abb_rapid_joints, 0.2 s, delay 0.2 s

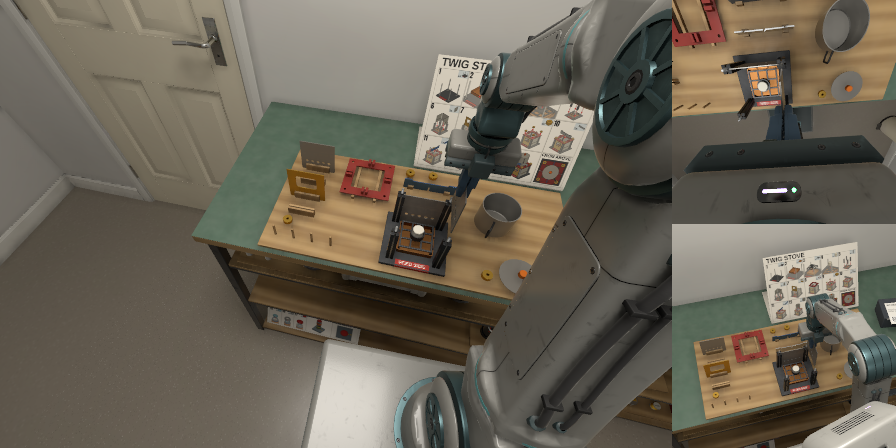R joints -9 9 -10 118 2 54 2, 460 4 228, 0 0 -100, -5 -100 0, 2. Torso joints 528. Camera -5 164 709, 57 11 -81, 19 -98 0
MoveAbsJ [-9.4,8.8,-9.6,117.6,1.5,53.6,1.7], vmax, fine, tool0;
g_MoveTo 1.6;
Set_torso [527.8];

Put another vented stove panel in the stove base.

MoveAbsJ [-9.4,9.5,-9.5,118.3,1.7,52.2,1.5], vmax, fine, tool0;
g_MoveTo 2.7;
